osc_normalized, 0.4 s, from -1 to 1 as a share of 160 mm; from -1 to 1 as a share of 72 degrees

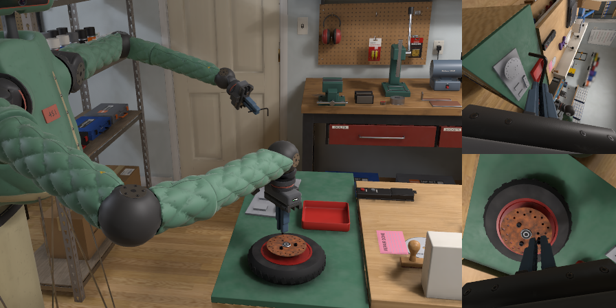R 812 -127 111, 0 0 -100, -58 81 0, 8. L 717 530 252, 63 -60 -48, 28 -40 87, 4. Base. Camera 798 -1341 809, -9 93 -37, 100 8 -4

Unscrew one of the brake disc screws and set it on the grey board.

[-0.006, 0.448, 0.138, -0.002, 0.000, -0.222, 1.00, 0.000, 0.002, -0.001, 0.000, 0.000, 0.000, 1.00, 0.000, 0.000, 0.000]
